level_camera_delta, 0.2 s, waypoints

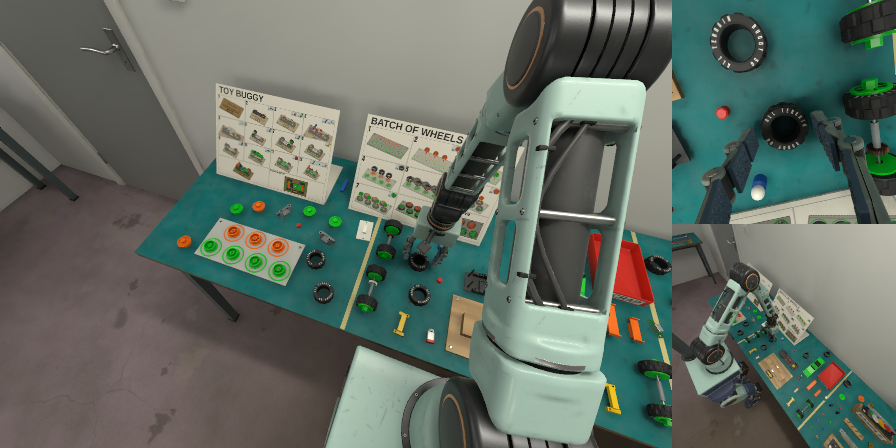R 241 724 389, 0 100 0, -94 0 34, 66. Base. Camera 767, 0 82 57, 100 0 0

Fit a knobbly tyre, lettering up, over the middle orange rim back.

R500513500500500500500 B500500500
